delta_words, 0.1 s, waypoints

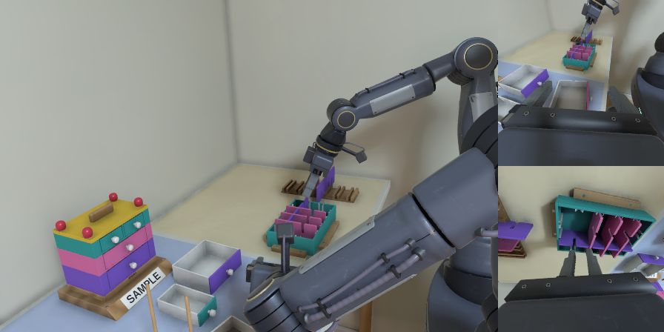R 131 428 951, -38 92 8, -21 0 -98, 21. L 53 411 581, 17 35 92, 98 8 -21, 110. Base. Camera 530, -2 34 94, 100 6 0

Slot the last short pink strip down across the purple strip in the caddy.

R right 9 away 40 ccw 19 tipright 2 L right 0 tipaway 0 B500500500
